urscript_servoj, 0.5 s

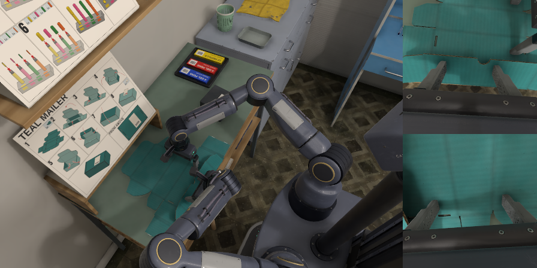R joints 13 69 55 75 -71 81 -38, 558 -66 865, 0 0 -100, 100 0 0, 110. L joints 12 59 57 123 -110 75 107, 446 29 892, 57 0 -82, -1 -100 0, 80. Torso joints 499. Base. Camera 167 392 1928, 30 -47 -83, -87 -49 -4
servoj([0.2242, 1.2047, 0.9625, 1.3037, -1.2406, 1.4050, -0.6644]) # right
rq_move(0) # right
servoj([0.2119, 1.0331, 1.0029, 2.1482, -1.9240, 1.3069, 1.8638]) # left
rq_move(70) # left
set_torso([0.499])
set_base([0.000, 0.000, 0.0000])

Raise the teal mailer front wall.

servoj([0.2126, 1.1705, 0.9730, 1.2570, -1.1944, 1.4412, -0.6681]) # right
servoj([0.2371, 0.9376, 1.1153, 1.9928, -1.6420, 1.2920, 1.5968]) # left
set_base([0.000, 0.000, 0.0002])
